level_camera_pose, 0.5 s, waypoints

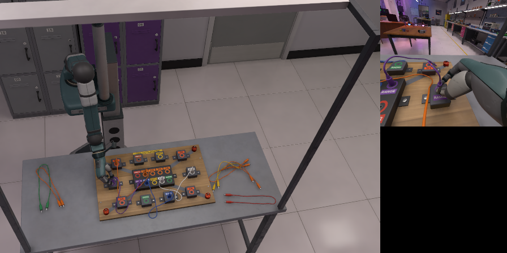R -215 1788 1088, 55 82 -17, -27 -2 -96, 0, tips 14 37 124, 17 57 125, 7 45 63. Base. Camera 1846, 8 77 63, 100 -10 0
R446947522555582483473498404000t500500500i500500500m500500500 B500500500

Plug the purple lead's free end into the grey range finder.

R446947522555582484474498404007t500494500i500506500m500499501
